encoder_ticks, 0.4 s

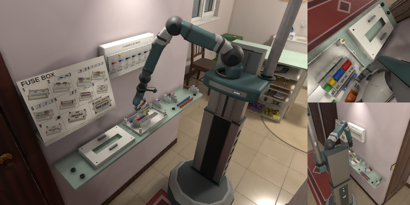R joints 61 62 98 5 -61, 275 -454 151, -48 -20 -86, 88 -12 -46, 40, tips 15 10 124, 15 84 126, 6 45 63. Torso joints 888. Base. Camera 1066 349 936, -63 -54 -56, -67 75 3
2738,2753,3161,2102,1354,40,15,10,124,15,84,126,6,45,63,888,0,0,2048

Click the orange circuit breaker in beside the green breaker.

2799,2743,3202,2037,1608,25,16,35,120,17,58,122,6,45,63,888,0,0,2048
